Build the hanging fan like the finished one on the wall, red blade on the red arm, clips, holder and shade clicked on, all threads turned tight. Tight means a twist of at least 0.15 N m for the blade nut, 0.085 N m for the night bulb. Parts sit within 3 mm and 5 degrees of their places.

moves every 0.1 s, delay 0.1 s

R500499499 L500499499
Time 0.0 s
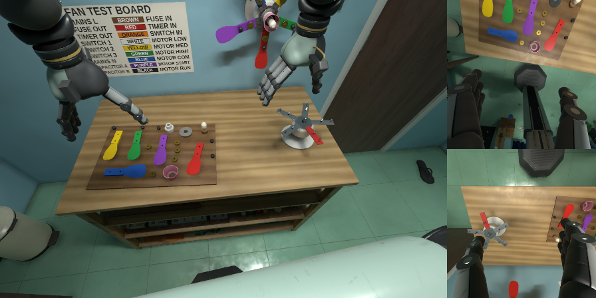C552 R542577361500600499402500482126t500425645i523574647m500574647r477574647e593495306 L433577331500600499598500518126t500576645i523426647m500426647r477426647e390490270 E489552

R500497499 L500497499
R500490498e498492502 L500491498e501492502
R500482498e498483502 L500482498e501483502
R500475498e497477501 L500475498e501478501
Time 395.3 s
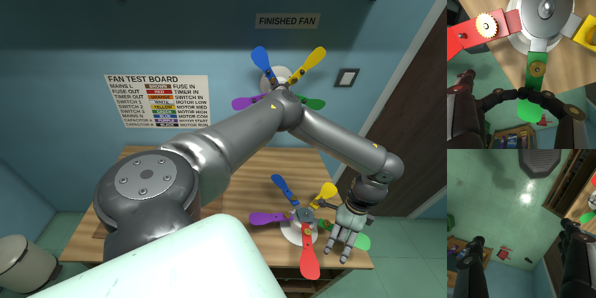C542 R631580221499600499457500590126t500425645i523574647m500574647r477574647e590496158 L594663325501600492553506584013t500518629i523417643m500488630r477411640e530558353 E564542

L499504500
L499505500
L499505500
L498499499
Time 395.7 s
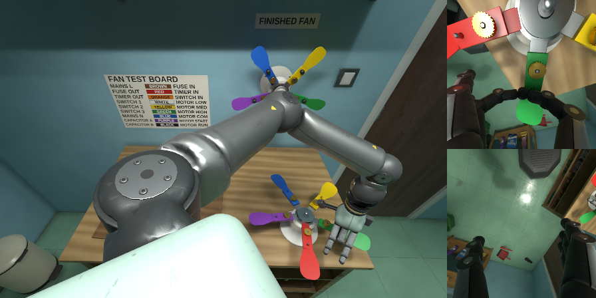C542 R631580221499600499457500590126t500425645i523574647m500574647r477574647e590496158 L594664325501600492553506584012t500517628i523417643m500487630r477411640e530559353 E564542

L498498499
hold
hold
L499499500
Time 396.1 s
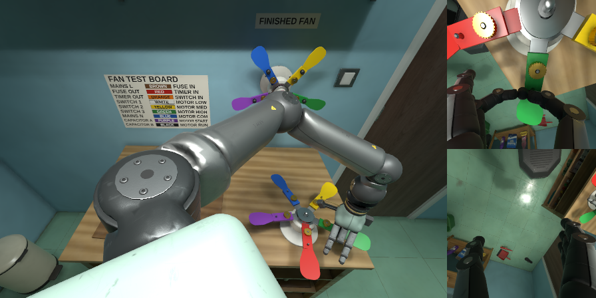C542 R631580221499600499457500590126t500425645i523574647m500574647r477574647e590496158 L594664325501600493553506584012t500517628i523417643m500487630r477411640e530559353 E564542

hold
hold
L499497500
L499496500
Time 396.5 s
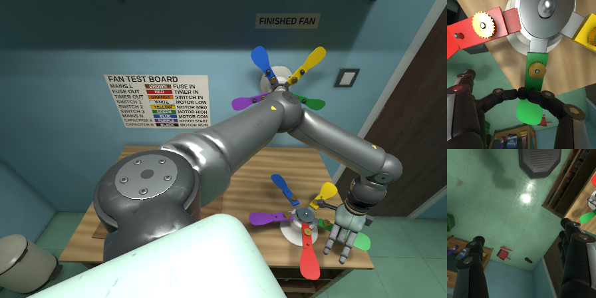C542 R631580221499600499457500590126t500425645i523574647m500574647r477574647e590496158 L594664325501600493553506584013t500517628i523417643m500487630r477411640e530559353 E564542

hold
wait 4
L498499500
L497499501
hold
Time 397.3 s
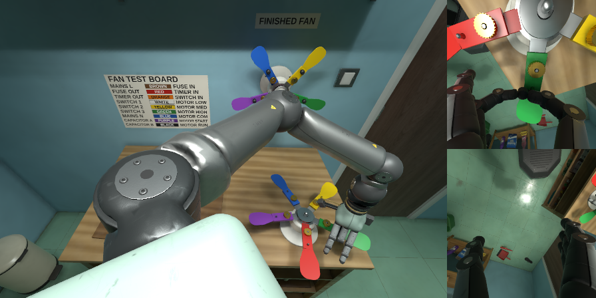C542 R631580221499600499457500590126t500425645i523574647m500574647r477574647e590496158 L594663325501600492553506584013t500518628i523417643m500487630r477411640e530559353 E564542

hold
hold
L499500500
L499502500
L499504499
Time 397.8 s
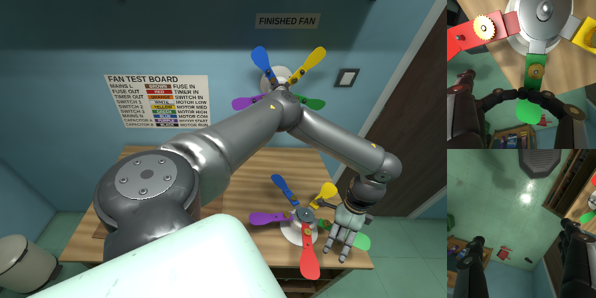C542 R631580221499600499457500590126t500425645i523574647m500574647r477574647e590496158 L594663326501600492553506584013t500518628i523417643m500487630r477411640e530559353 E564542

L499504499
L499499500
hold
hold
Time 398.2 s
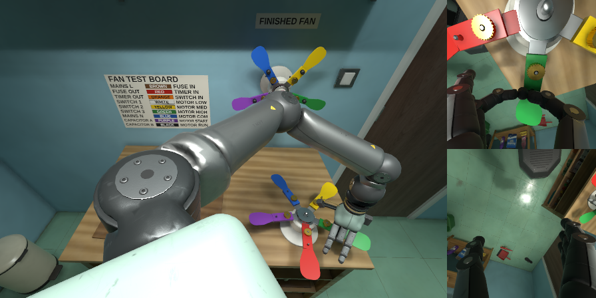C542 R631580221499600499457500590126t500425645i523574647m500574647r477574647e590496158 L594664326501600493553505584013t500517628i523417643m500487630r477411640e530559353 E564542

L498499499
hold
hold
L499498500
L499496500
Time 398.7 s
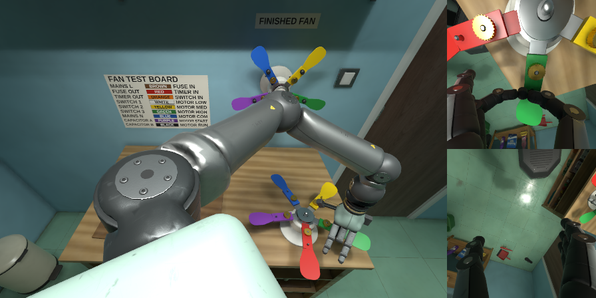C542 R631580221499600499457500590126t500425645i523574647m500574647r477574647e590496158 L594664326501600493553506584013t500518628i523417643m500487630r477411640e530559353 E564542

hold
hold
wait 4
L500499498501500500500
L502500497
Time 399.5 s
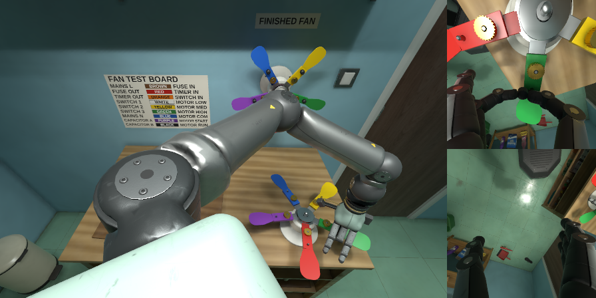C542 R631580221499600499457500590126t500425645i523574647m500574647r477574647e590496158 L594663326501600492553506584013t500518628i523417643m500487630r477411640e530559353 E564542

hold
hold
hold
hold
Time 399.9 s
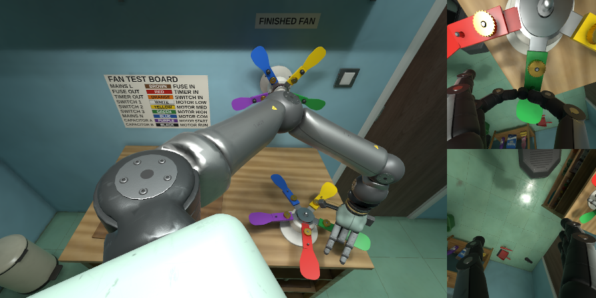C542 R631580221499600499457500590126t500425645i523574647m500574647r477574647e590496158 L594664325501600493553505584013t500518628i523417643m500487630r477411640e531559352 E564542

hold
L499502500
L499504500
L499504499
L499499499t500498500m500507496
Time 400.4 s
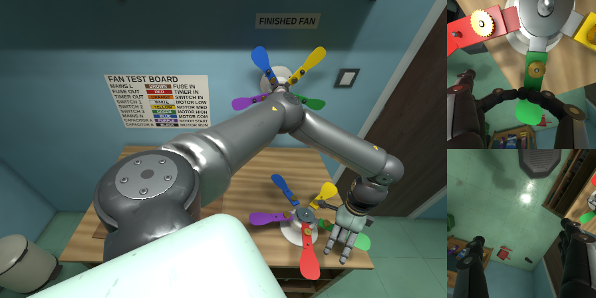C542 R631580221499600499457500590126t500425645i523574647m500574647r477574647e590496158 L595664325501600493553505585012t500517628i523417643m500487630r477411640e531559352 E564542

hold
hold
hold
hold
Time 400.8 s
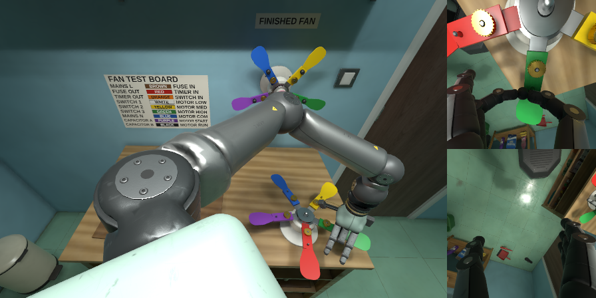C542 R631580221499600499457500590126t500425645i523574647m500574647r477574647e590496158 L595664325501600493553505585012t500518628i523417643m500488630r477411640e531559352 E564542

hold
L498498500499500500500
L498496500
hold
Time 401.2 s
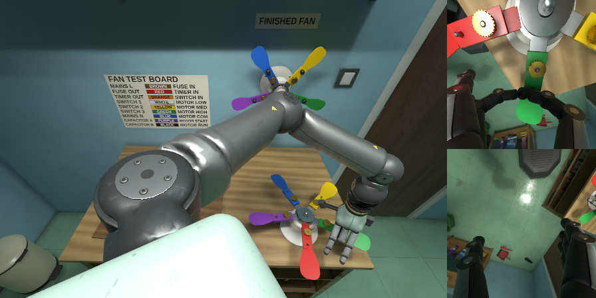C542 R631580221499600499457500590126t500425645i523574647m500574647r477574647e590496158 L594664325501600493553506584013t500518629i523417643m500488630r477411640e531559352 E564542

hold
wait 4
L498499499m500505498
L497500498
hold
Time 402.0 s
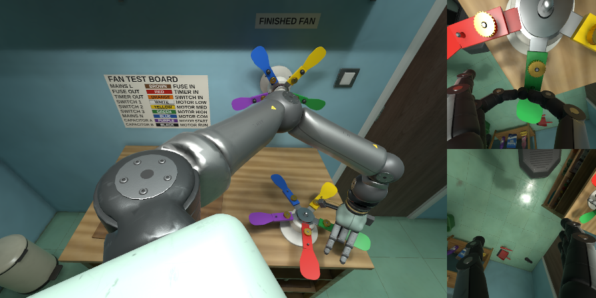C542 R631580221499600499457500590126t500425645i523574647m500574647r477574647e590496158 L594663325501600493553506584013t500518629i523417643m500488630r477411640e530559353 E564542

hold
hold
L499500500
L499502500
L498503500
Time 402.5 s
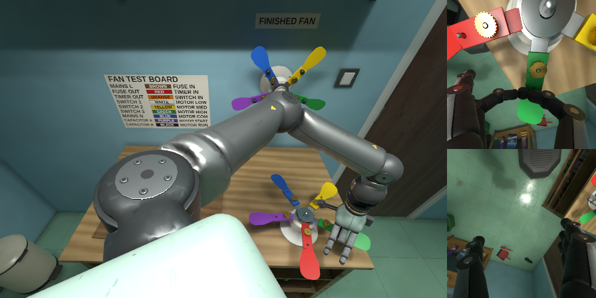C542 R631580221499600499457500590126t500425645i523574647m500574647r477574647e590496158 L594664325501600493553506584013t500518629i523417643m500488630r477411640e530559353 E564542

L498504500
L498499500
L498498499
hold
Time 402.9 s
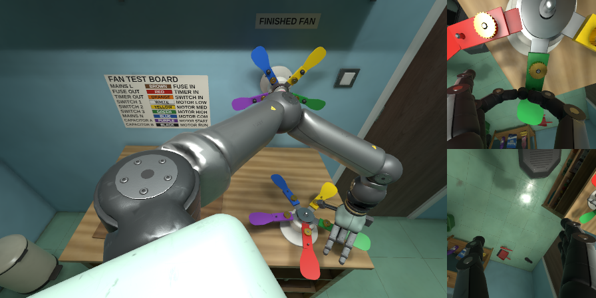C542 R631580221499600499457500590126t500425645i523574647m500574647r477574647e590496158 L594664325501600493553505584013t500518629i523417643m500488630r477411640e530559353 E564542

hold
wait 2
L499498500
L499497500
hold
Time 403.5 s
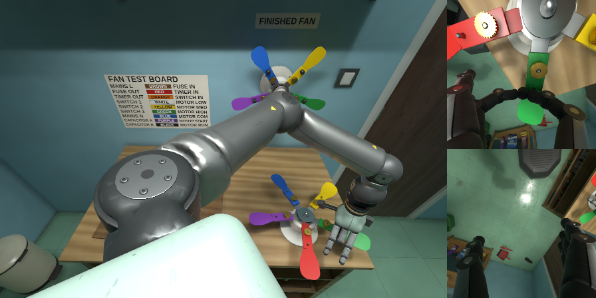C542 R631580221499600499457500590126t500425645i523574647m500574647r477574647e590496158 L594664325501600493553506584013t500518629i523417643m500488630r477411640e530559353 E564542

hold
hold
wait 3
L499499501498500499500
L499498503497500498500
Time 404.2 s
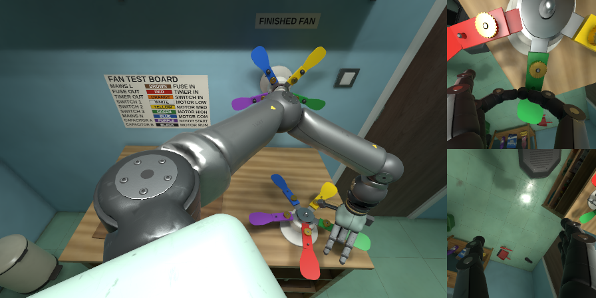C542 R631580221499600499457500590126t500425645i523574647m500574647r477574647e590496158 L594663325501600492553506584013t500518629i523417643m500488630r477411640e530559353 E564542

hold
hold
hold
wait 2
L499500500
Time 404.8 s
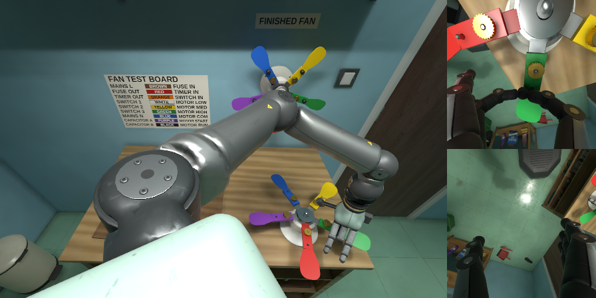C542 R631580221499600499457500590126t500425645i523574647m500574647r477574647e590496158 L594663326503599490553507584013t500518629i523417643m500488630r477411640e528559354 E564542

L499502500
L499503500
L499504500
L499504500
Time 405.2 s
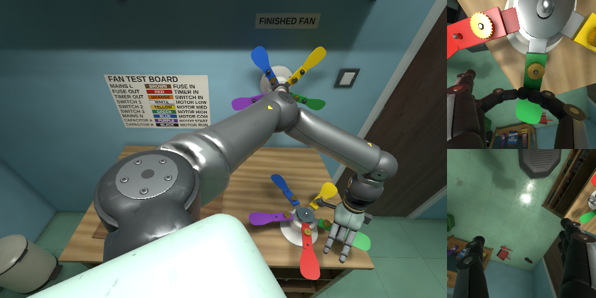C542 R631580221499600499457500590126t500425645i523574647m500574647r477574647e590496158 L594664326503599490553507584013t500518629i523417643m500488630r477411640e529560354 E564542

L499499499
hold
L499499500
hold
